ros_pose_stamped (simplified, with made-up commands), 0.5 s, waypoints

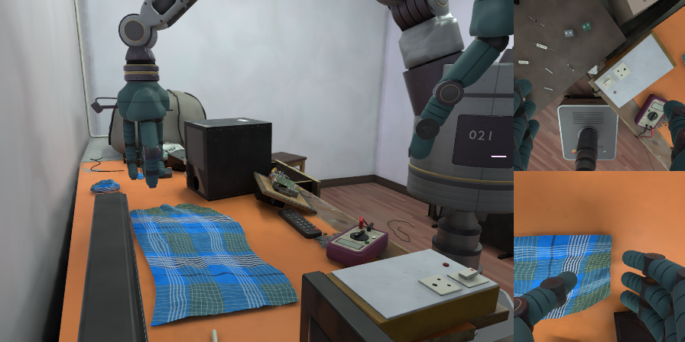R 510 -845 877, 1 1 -100, -74 -67 -1, 70, tips 0 -51 232, 37 48 234, 0 48 234, -37 48 234. L 717 -98 1028, 0 0 -100, 0 -100 0, 202, tips 0 120 232, 37 -117 234, 0 -117 234, -37 -117 234. Camera 1294 -272 1117, -92 -32 -25, -33 94 0
right_pose: {position: {x: 0.5097, y: -0.8446, z: 0.8767}, orientation: {x: -0.914, y: 0.406, z: -0.001, w: 0.006}}
right_gripper: {position: 0.0702}
right_thumb: {thumb_x: 0.0000, thumb_y: -0.0506, thumb_z: 0.2316}
right_index: {index_x: 0.0368, index_y: 0.0476, index_z: 0.2342}
right_middle: {middle_x: 0.0000, middle_y: 0.0479, middle_z: 0.2342}
right_ring: {ring_x: -0.0368, ring_y: 0.0479, ring_z: 0.2342}
left_pose: {position: {x: 0.7167, y: -0.0978, z: 1.0284}, orientation: {x: -1.000, y: 0.000, z: 0.001, w: 0.001}}
left_gripper: {position: 0.2017}
left_thumb: {thumb_x: 0.0000, thumb_y: 0.1196, thumb_z: 0.2318}
left_index: {index_x: 0.0368, index_y: -0.1169, index_z: 0.2345}
left_middle: {middle_x: 0.0000, middle_y: -0.1169, middle_z: 0.2345}
left_ring: {ring_x: -0.0368, ring_y: -0.1169, ring_z: 0.2345}

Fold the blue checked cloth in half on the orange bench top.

right_pose: {position: {x: 0.5036, y: -0.8167, z: 0.8073}, orientation: {x: -0.914, y: 0.406, z: 0.000, w: 0.006}}
right_gripper: {position: 0.0707}
right_thumb: {thumb_x: 0.0000, thumb_y: -0.0511, thumb_z: 0.2317}
right_index: {index_x: 0.0369, index_y: 0.0479, index_z: 0.2342}
right_middle: {middle_x: 0.0000, middle_y: 0.0482, middle_z: 0.2342}
right_ring: {ring_x: -0.0369, ring_y: 0.0481, ring_z: 0.2342}
left_pose: {position: {x: 0.7167, y: -0.0980, z: 1.0284}, orientation: {x: -1.000, y: 0.000, z: 0.000, w: 0.000}}
